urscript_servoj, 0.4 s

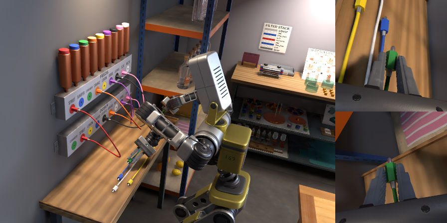R joints 106 76 -121 123 32 -87 -23, 451 -445 96, 51 -62 -60, -78 -5 -63, 17. L joints 111 -12 -132 100 90 -99 27, 410 103 55, 40 76 -52, 81 -3 58, 17. Torso joints 306. Base. Camera -162 1294 1038, 29 -84 -46, -92 -37 10
servoj([1.8540, 1.3225, -2.1045, 2.1472, 0.5620, -1.5143, -0.4019]) # right
rq_move(215) # right
servoj([1.9314, -0.2028, -2.3106, 1.7377, 1.5632, -1.7292, 0.4752]) # left
rq_move(215) # left
set_torso([0.306])
set_base([0.000, 0.000, 0.0000])

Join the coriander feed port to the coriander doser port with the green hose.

servoj([2.0534, 1.5567, -1.9152, 2.3291, 0.9627, -1.5385, -0.7948]) # right
rq_move(254) # right
servoj([1.9911, -0.1763, -2.2362, 1.9973, 1.5592, -1.7338, 0.5861]) # left
rq_move(255) # left
